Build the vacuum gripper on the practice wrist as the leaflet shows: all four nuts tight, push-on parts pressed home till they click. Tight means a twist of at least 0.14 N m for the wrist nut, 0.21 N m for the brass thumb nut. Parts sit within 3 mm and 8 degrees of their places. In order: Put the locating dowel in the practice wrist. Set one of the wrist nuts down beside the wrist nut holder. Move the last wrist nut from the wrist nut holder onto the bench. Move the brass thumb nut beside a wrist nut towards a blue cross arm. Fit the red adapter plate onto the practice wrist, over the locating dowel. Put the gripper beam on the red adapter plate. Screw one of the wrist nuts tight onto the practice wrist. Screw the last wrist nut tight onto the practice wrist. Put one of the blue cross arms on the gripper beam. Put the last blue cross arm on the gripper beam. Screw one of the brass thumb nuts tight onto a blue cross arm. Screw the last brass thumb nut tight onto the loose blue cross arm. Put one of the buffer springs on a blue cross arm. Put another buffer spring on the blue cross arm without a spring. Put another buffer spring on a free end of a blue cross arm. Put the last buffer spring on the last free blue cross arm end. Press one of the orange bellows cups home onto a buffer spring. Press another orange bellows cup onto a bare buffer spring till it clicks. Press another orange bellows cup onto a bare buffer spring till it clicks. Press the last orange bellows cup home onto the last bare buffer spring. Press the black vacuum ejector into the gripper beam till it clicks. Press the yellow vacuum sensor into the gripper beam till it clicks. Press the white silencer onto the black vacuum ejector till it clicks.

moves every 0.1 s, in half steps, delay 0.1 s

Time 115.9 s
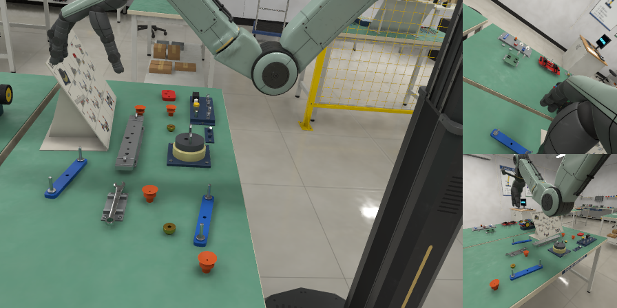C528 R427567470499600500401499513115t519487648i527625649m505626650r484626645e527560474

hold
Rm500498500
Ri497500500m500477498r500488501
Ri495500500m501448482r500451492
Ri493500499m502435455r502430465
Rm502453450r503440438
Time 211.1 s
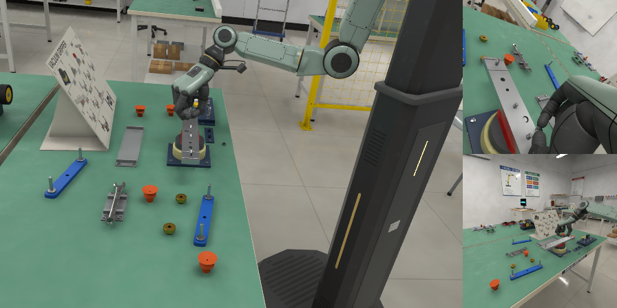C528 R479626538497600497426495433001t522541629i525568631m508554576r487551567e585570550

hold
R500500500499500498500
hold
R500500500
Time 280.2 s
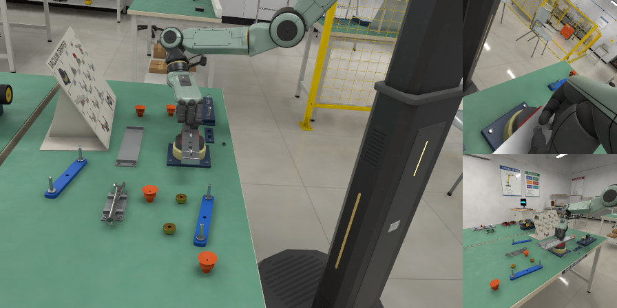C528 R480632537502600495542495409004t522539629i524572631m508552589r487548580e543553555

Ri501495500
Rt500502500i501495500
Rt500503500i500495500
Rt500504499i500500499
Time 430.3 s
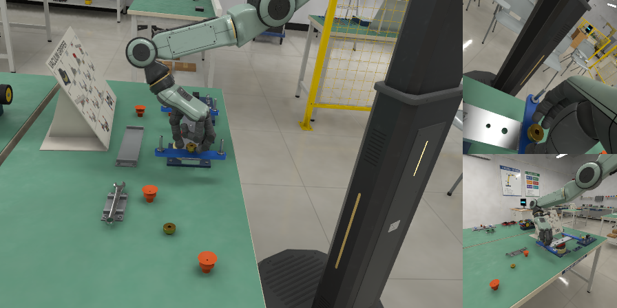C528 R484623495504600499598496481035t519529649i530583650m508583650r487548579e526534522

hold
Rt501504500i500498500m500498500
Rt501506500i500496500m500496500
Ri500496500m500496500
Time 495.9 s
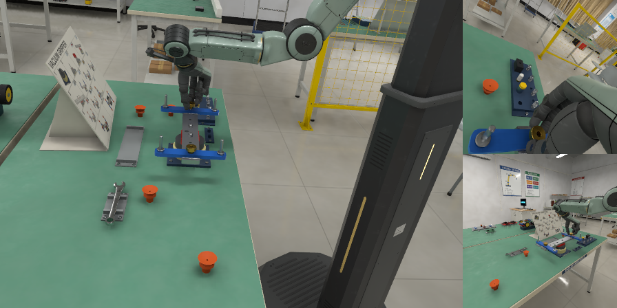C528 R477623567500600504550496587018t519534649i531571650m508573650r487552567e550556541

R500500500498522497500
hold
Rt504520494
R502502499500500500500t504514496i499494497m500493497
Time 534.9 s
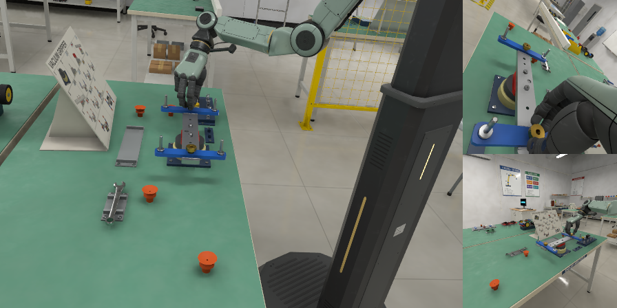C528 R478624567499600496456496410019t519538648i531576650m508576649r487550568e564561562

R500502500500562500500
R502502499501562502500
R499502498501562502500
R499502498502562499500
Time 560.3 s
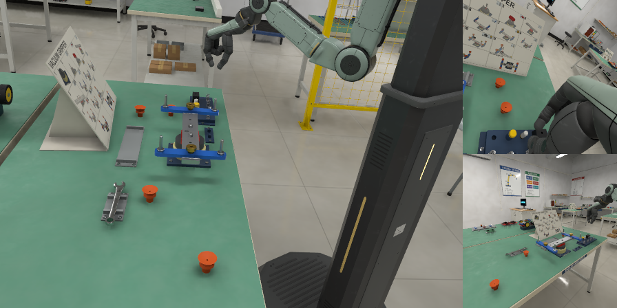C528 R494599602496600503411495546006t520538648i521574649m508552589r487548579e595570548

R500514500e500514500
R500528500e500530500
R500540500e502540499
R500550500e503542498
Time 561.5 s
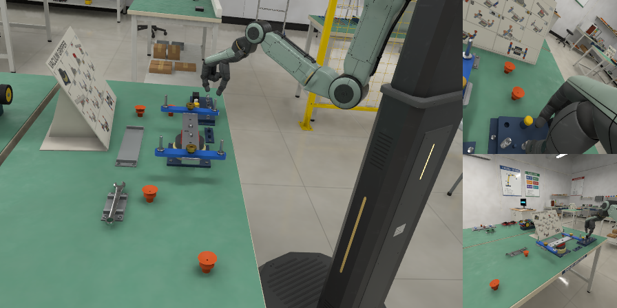C528 R494625601496600503411495546013t520533649i521578650m508552590r487548579e596594548

R500532500e498540501
R500520500e497534502
hold
hold
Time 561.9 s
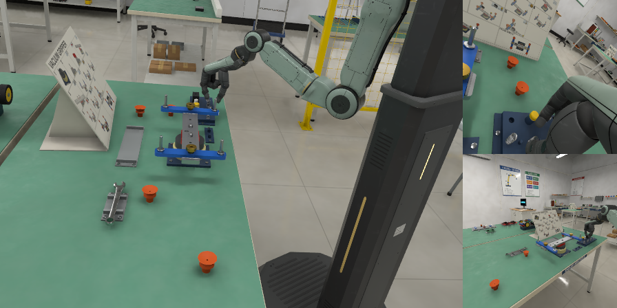C528 R494630601496600503411495546013t520533649i521578650m508552590r487548579e596600548

hold
hold
R501514502
R501524502
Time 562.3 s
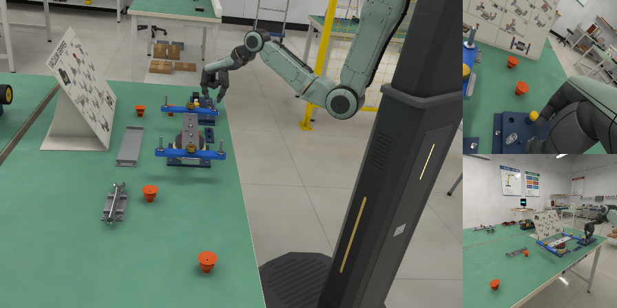C528 R494630602496600503411495546013t520533649i521578650m508552590r487548579e596600548

R502518499
R500506500
hold
hold
R495512487498500501500
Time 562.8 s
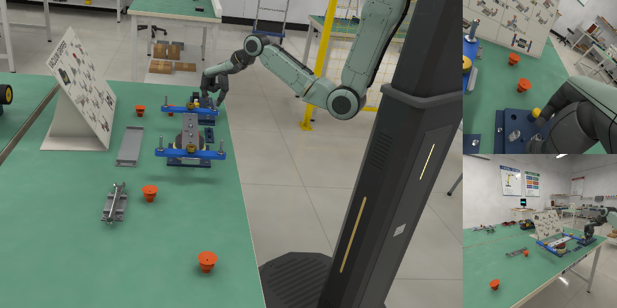C528 R494633602496600503411495546013t520533649i521578650m508552590r487548579e596601548

R489524474
R488530477
R492532484
R498530492
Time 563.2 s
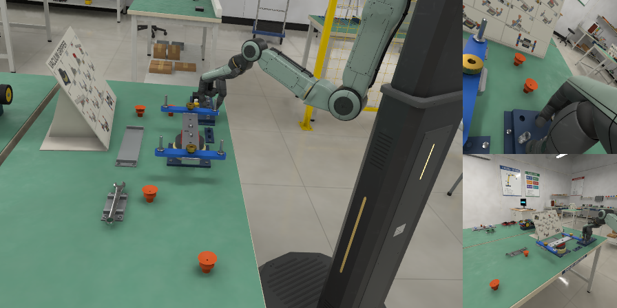C528 R493637598496600502411495546013t520533649i521578650m508552590r487548579e597601547

R501528497
R500516500
hold
hold
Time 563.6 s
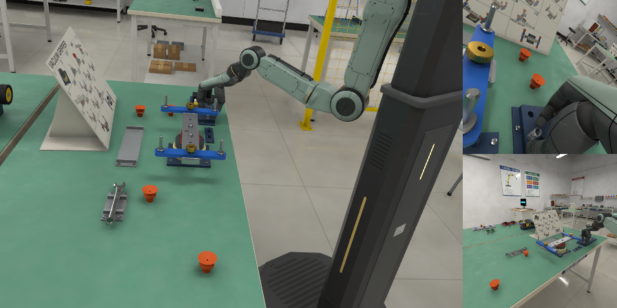C528 R492643597496600502411495546013t520533649i521578650m508552590r487548579e598601546

Rt500503500i500498500
Rt500507500i500494500
hold
Rt500506500i501494500
Rt500505500i501494500
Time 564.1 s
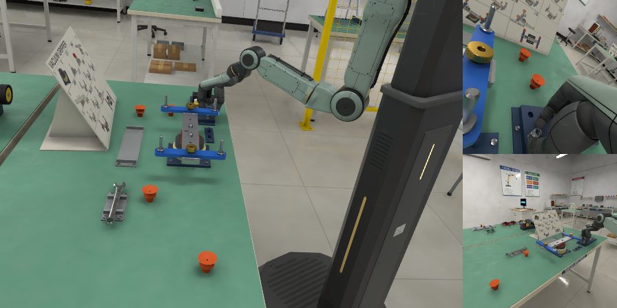C528 R492643597495600502411495546004t520539649i521573650m508552590r487548579e598601546

Rt500505500i501494500
Rt500502499i500497499
Rt501506498i501494498m500500497r500500498
R500498500t501507497i501493497m500499496r500500496
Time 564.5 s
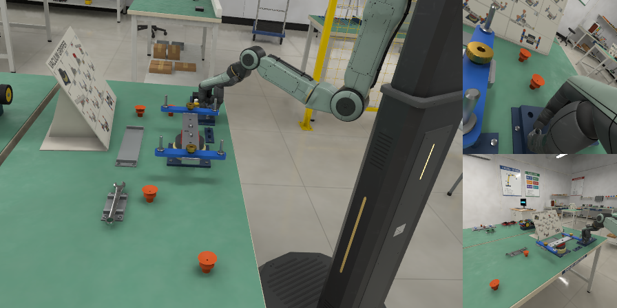C528 R492642597495600502411495546001t520541649i521570651m508552590r487548579e598601546

R500486500t500508498i501492498
R500476500m500500496r500500496
R500484500m500500496r500500497
R500494500m500500496r500500497
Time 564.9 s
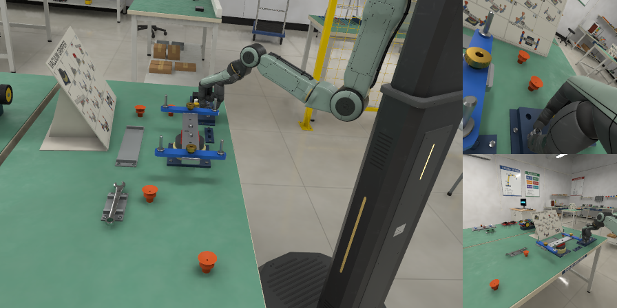C528 R492639597495600502411495546000t520542649i521570651m508552584r487548574e598601546

Rm500500496r500501497
hold
R500496500
R500474496500494500500m500501498r500501498
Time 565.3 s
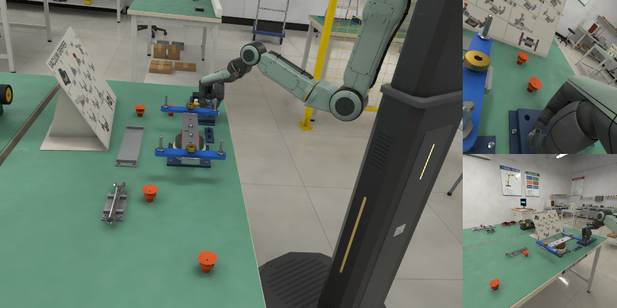C528 R492639597495600502411495546000t520542649i521569651m508552580r487549571e598601546

R498448489500486500500
R495428475500480500500
R492418456500478500500
R489422434497476499500
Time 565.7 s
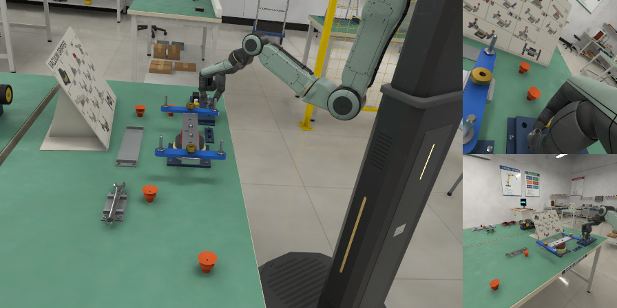C528 R492629594495600502408494538000t520542649i521569651m508553579r487550569e596601547

R486434418497474499500
R486450406497474499500
R486464399497474499500
R490474394497474499500
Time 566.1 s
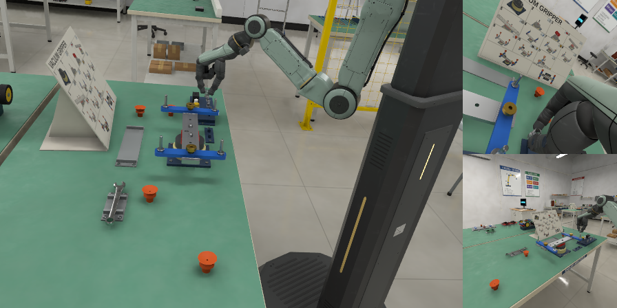C528 R489614577494600500402494520000t520542649i521569651m508553579r487550569e593600548

R493482392497474499500
R500488391497474499500
R507492391497474499500
R512492392497474499500
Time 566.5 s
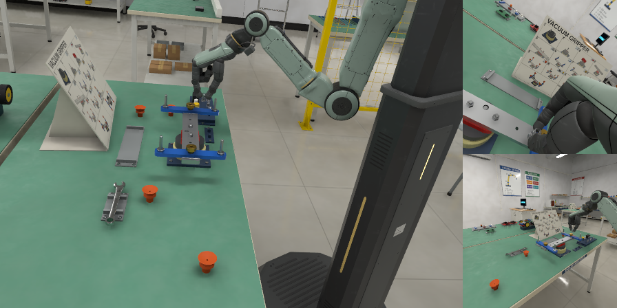C528 R488609550495600499400495498000t520542649i521569651m508553579r487550569e593600545

R517494392497474499500
R524494392496474500500
R529494394496474500500
R535492395497474499500
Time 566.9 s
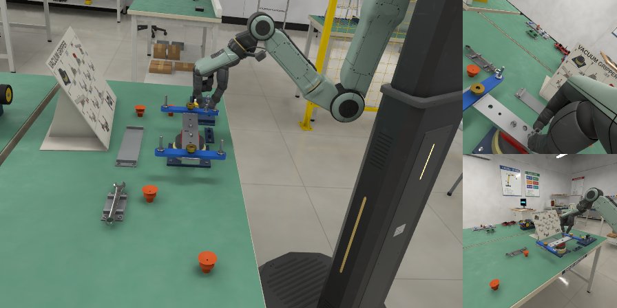C528 R492608529495600498402495481000t520542649i521569651m508553579r487550569e594600543

R537494398497474499500
R538498405497476499500
R536502413497478499500
R528512434497482499500
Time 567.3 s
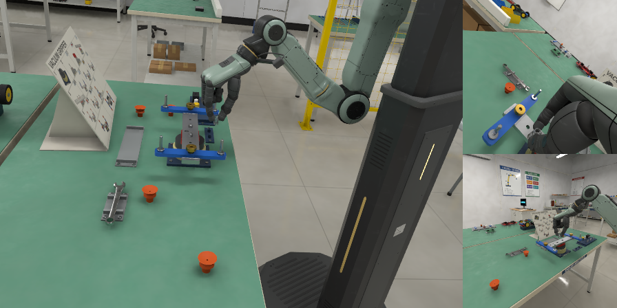C528 R500607507496600496407495463000t520542649i521569651m508553579r487550569e597601542

R517518459496486498500
R509514480
hold
hold
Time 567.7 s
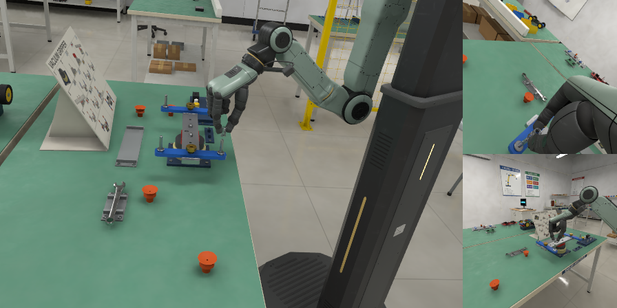C528 R505609497497600495411495454000t520542649i521569651m508553579r487550569e599601542

hold
R500508500
R497516499
R497518499501500502500
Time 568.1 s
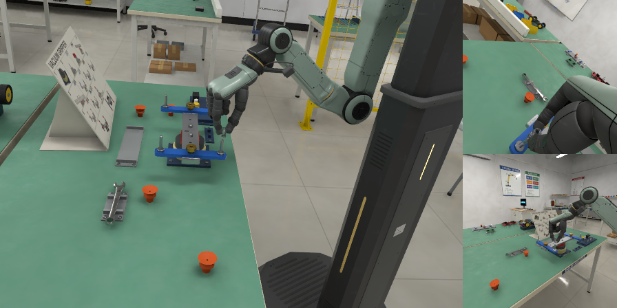C528 R505611497497600494411495454000t520542649i521569651m508553579r487550569e599601542

R500516500
hold
hold
R500500500
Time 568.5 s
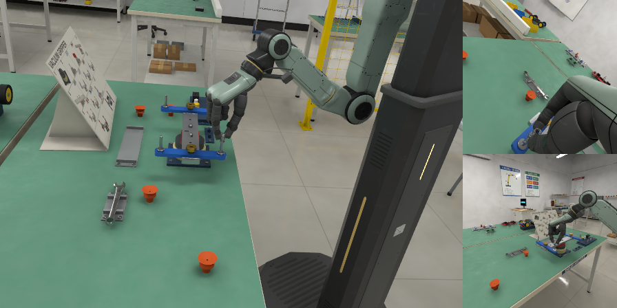C528 R504613497496600495411495454000t520542649i521569651m508553579r487550569e601601543

hold
hold
hold
R500514500
R500526500
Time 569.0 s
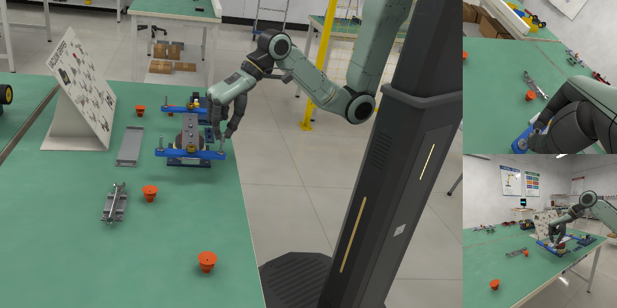C528 R504615497497600495411495454000t520542649i521569651m508553579r487550569e601601543

R500528500
R500526500
R501522502
R500514500
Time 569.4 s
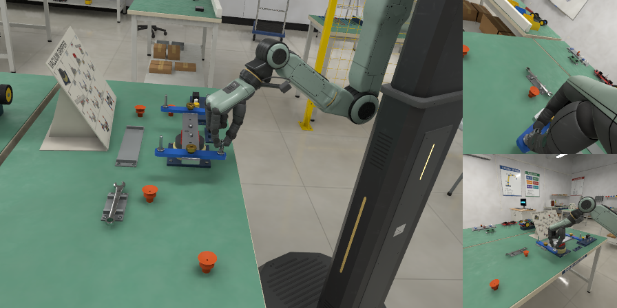C528 R504620497497600495411495454000t520542649i521569651m508553579r487550569e604601544

R500506500t501507498r500501500
hold
R500500500
hold
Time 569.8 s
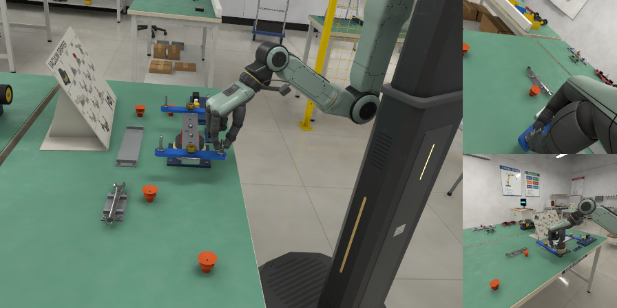C528 R504621497496600495411495454000t520542649i521569651m508553579r487551569e605601544

Rt501505498i501495498
Rt500502500i500498500
Rt500499500i500501500
hold
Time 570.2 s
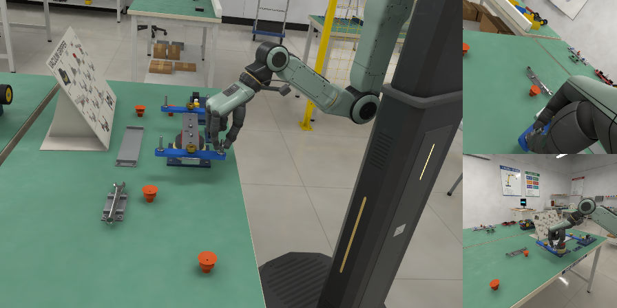C528 R504621497496600495411494454002t520541649i521570651m508553579r487551569e605601544

Rt500499500i500501500
Rt500499500i500501500
Rt500497500i499503500
Rt500494500i499507500m500500502r500499503
Rt500493500i499508500m500498505r500498506
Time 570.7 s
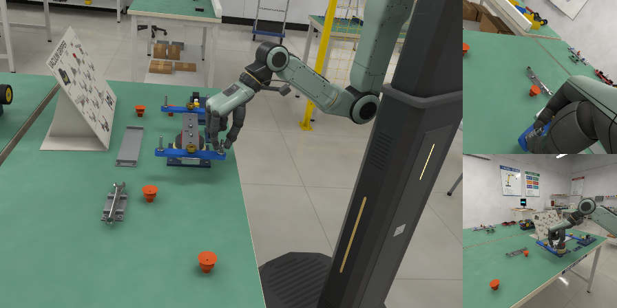C528 R504621497496600495411495454004t520539649i521572651m508553578r487551569e605601544

Rt500496499m500497505r500499506
Ri500502499m500498505r500499506
Rm500500503r500499505
R500498500m500500503
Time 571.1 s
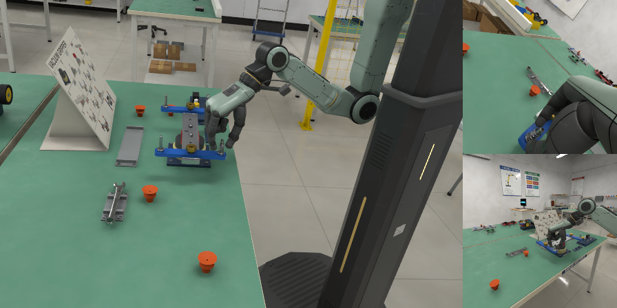C528 R504621497496600495411495454012t520533648i520579651m508550584r487549576e605601544

R500486500m500500503
R500474500m500501502
R500472500m500501502
R500478500
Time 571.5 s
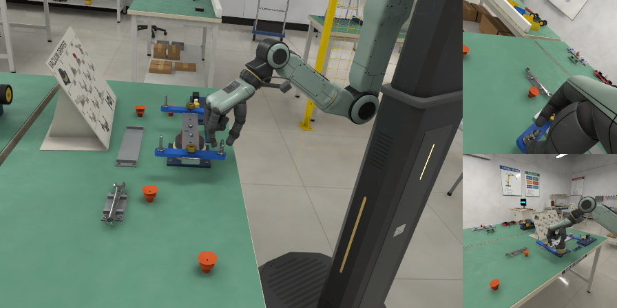C528 R504617497496600495411494454012t520534648i521579650m508551588r487548579e603601544

R501488502t500500501m500501502
R500496500
hold
hold
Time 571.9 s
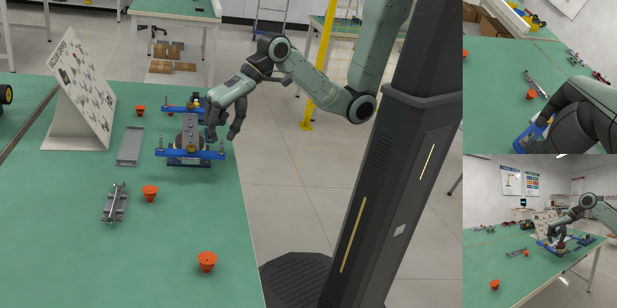C528 R504615497496600495411494454013t520533649i521579650m508552590r487548579e602601543

R499486522500506500500
R498476548500512500500
R496478575502518499500
R494486595502522499500
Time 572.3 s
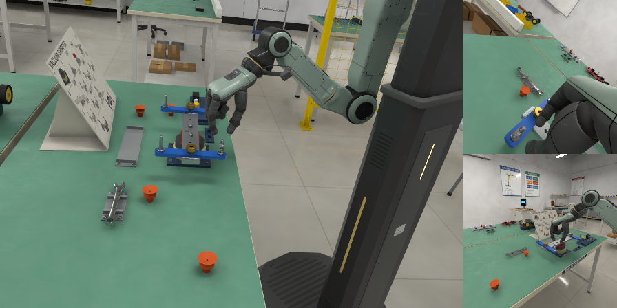C528 R504611507496600495408495462013t520534649i521579650m508552590r487548579e603601544

R493492605502524499500
R493496609502524499500
R493496609503524501500
R492496607503526501500
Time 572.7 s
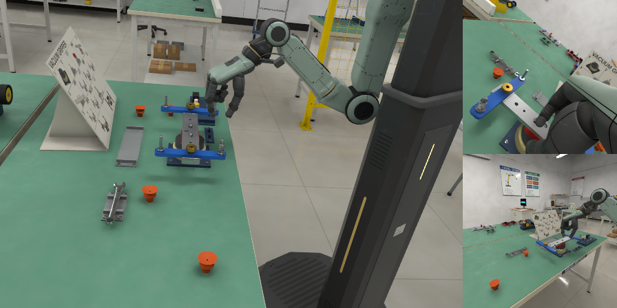C528 R502610530495600496402495479013t520534649i521579650m508552590r487548579e605601544

R493496609503526501500
R491496610504526500500
R490496608503526498500
R490496608503526498500
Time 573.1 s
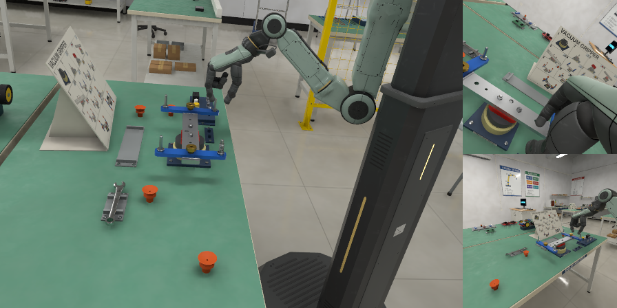C528 R500609552495600497400495496013t520534649i521579650m508552590r487548579e603601544

R491494610504524500500
R493496609503524501500
R493498609502526499500
R491502610503526498500
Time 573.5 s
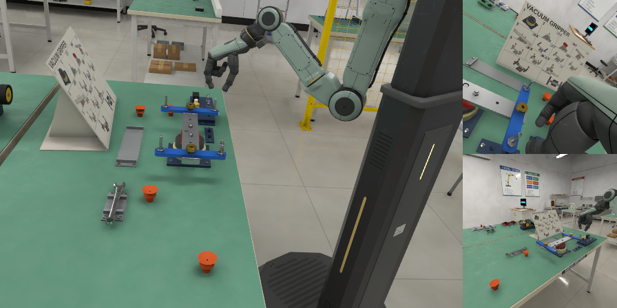C528 R498608576495600498401495515013t520534649i521579650m508552590r487548579e597601546

R490512608504526500500
R491524606503526501500
R493540597503526501500
R492556588504526500500
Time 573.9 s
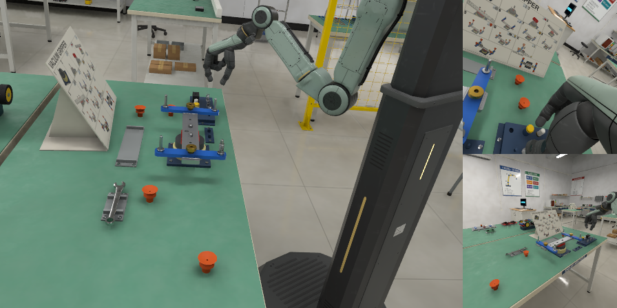C528 R496612600495600500406495534013t520534649i521579650m508552590r487548579e590600552

R495572566503524498500
R495580543502522499500
R497570523503518501500
R501552509503512501500
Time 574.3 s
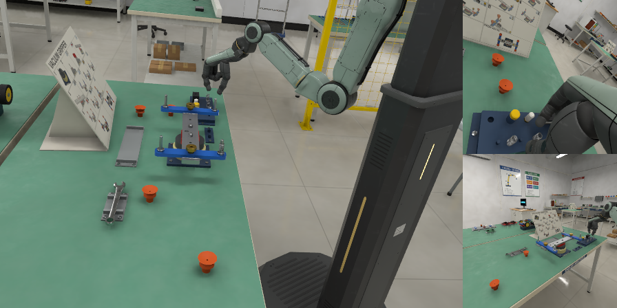C528 R495628613497600501413497550013t520534649i521579650m508552590r487548579e590600553

R501528502503506501500
hold
hold
hold
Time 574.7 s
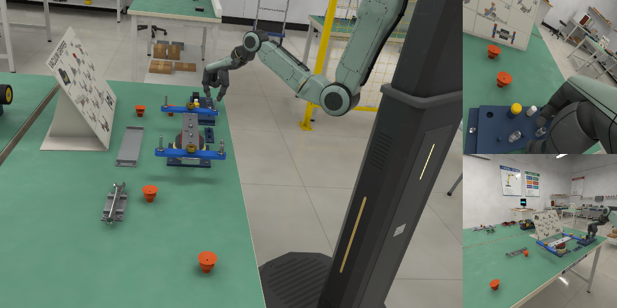C528 R495632613496600502415496553013t520534649i521579650m508552590r487548579e592600552

R493514488501500502500
R486526476
R488532477
R493532485501502502500
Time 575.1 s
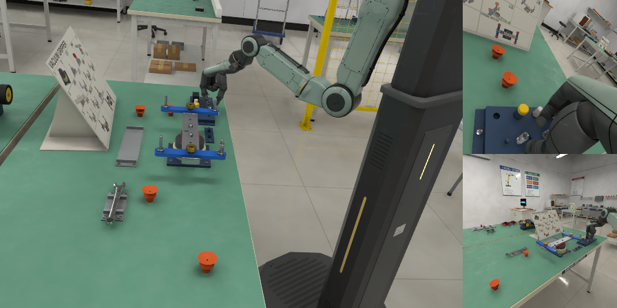C528 R493637610496600503415495553013t520534649i521579650m508552590r487548579e593600550

R496530493
R499526498
R500516500500500500500
hold
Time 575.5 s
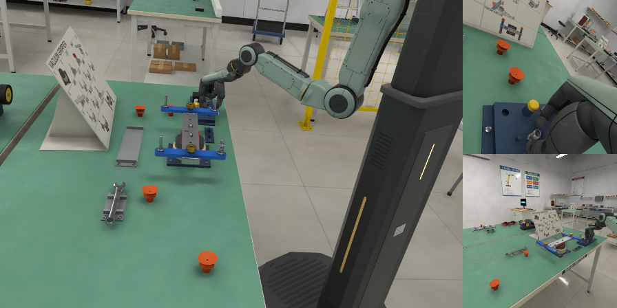C528 R493642609495600503416494554013t520534649i521579650m508552590r487548579e595600549

hold
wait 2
R501500502
R502500503
hold
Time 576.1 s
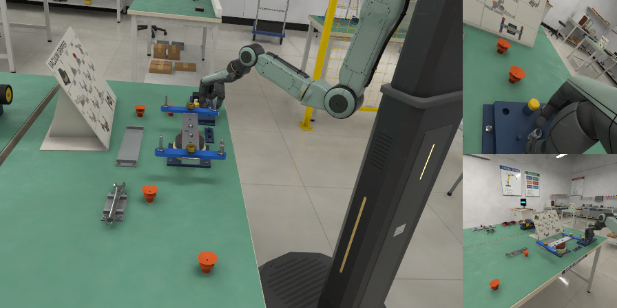C528 R493643609495600503416494554013t520534649i521579650m508552590r487548579e595600549

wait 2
Rt500504500i500497500
Rt500506499i500496500
Ri500496500
Rt499505500i500496500
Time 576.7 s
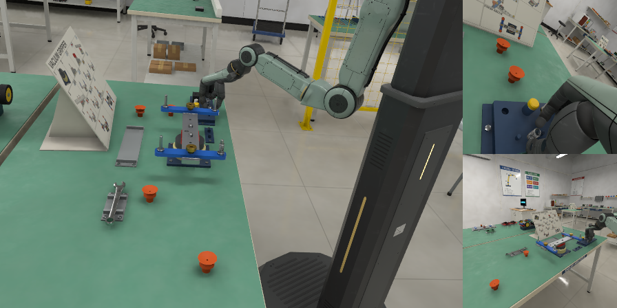C528 R493643609495600503416494554009t520537649i521577650m508552590r487548579e595600549

Ri501496500
Rt500503500i501496500
Rt500504500i500496500
Rt500505500i500496500
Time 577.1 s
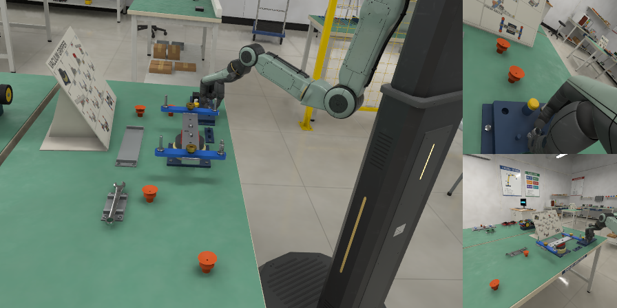C528 R493643609495600503416494554002t519541649i522572650m508552590r487548579e595600549

Rt500502499i500498499
Rt501505498i501495498m500500497r500500497
R500492500i501494498m500499496r500500496
R500480500t501507498i501494498
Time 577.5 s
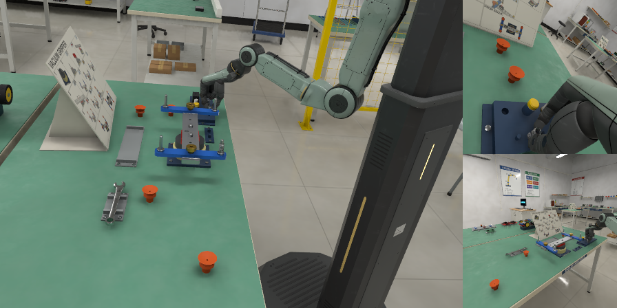C528 R493643609495600503416494554000t519543648i521571650m508552588r487548578e595600549

R500478500m500500496r500500497
R500488500m500500496r500500497
Rm500500496r500500497
Rm500500496r500501497
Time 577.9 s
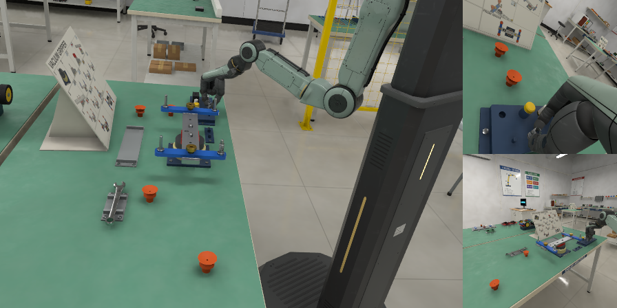C528 R493639609495600503416494554000t520543648i522570650m508552583r487549574e594600549

hold
R501488495500498500500m500501497r500501498
R502466487500492500500
R503448470500488500500m500501498r500501498
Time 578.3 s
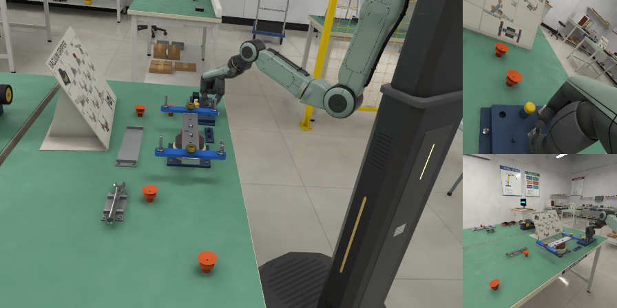C528 R493637608495600503415494552000t520543648i522570650m508552579r487550571e594600549

R505438450500484500500
R507438433500482500500
R509440422499482498500
R511444417499480498500
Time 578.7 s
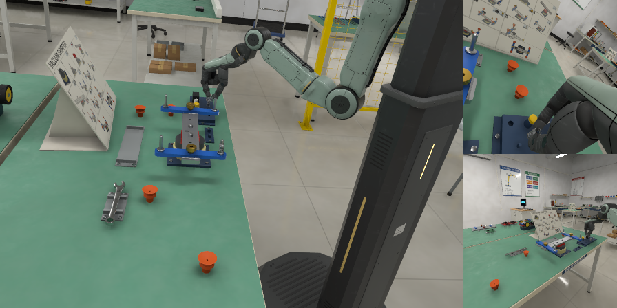C528 R494625598494600503410494543000t520543648i522570650m508553578r487551569e596601548

R511446417499480498500
R509450418497482499500
R508456423497482499500
R508470435497484499500
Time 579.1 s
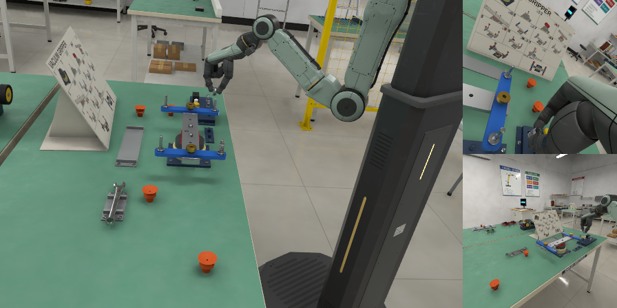C528 R497613580494600503405494530000t520543648i522570650m508553578r487551569e598601546

R506488452497488499500
R501500471
R500502488
hold
